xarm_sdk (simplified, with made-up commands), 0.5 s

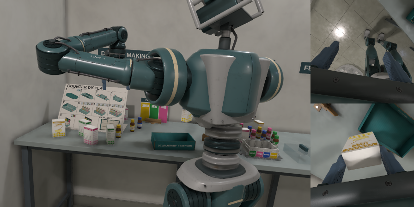R 462 -178 215, 0 0 -100, -47 88 0, 66. L 316 287 348, 0 0 -100, 0 -100 0, 90. Base. Camera -551 519 482, 88 -42 -21, -42 -91 7
right.set_servo_cartesian([462.5, -177.5, 215.2, 179.7, 0.0, -152.0])
right.set_gripper_position(512)
left.set_servo_cartesian([316.0, 287.5, 348.4, 179.8, 0.1, 0.0])
left.set_gripper_position(693)
base.move(0.0, 0.0, 0.0)

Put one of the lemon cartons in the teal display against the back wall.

right.set_servo_cartesian([480.3, -55.0, 210.5, 180.0, -0.2, -187.7])
right.set_gripper_position(497)
left.set_servo_cartesian([315.9, 287.7, 348.5, 179.7, 0.1, 0.0])
base.move(0.1, 0.1, 0.0)
